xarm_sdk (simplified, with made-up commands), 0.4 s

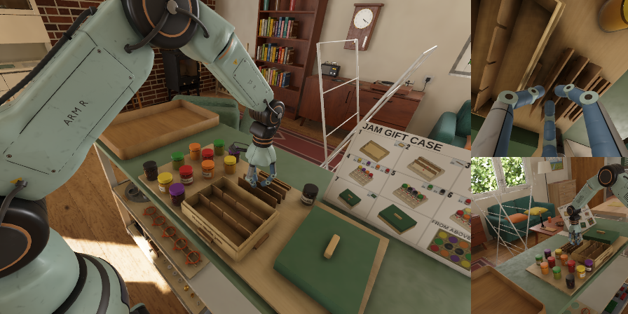R 524 -64 77, 0 0 -100, 100 -1 0, 21, tips 0 -18 146, 16 9 147, -16 10 147. Base. Camera 60 -373 533, 62 56 -55, 68 -73 4
arm.set_servo_cartesian([523.6, -63.5, 76.6, -179.7, 0.0, 89.7])
arm.set_gripper_position(123)
arm.move_thumb(0.0, -17.8, 146.5)
arm.move_index(16.0, 9.2, 146.8)
arm.move_middle(-15.9, 9.5, 146.5)
base.move(0.0, 0.0, 0.0)

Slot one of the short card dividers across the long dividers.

arm.set_servo_cartesian([521.8, -65.2, 52.1, -179.7, 0.0, 89.7])
arm.set_gripper_position(122)
arm.move_thumb(0.0, -18.2, 146.1)
arm.move_index(16.1, 9.3, 146.7)
arm.move_middle(-15.8, 9.4, 146.5)
base.move(0.1, 0.0, 0.0)
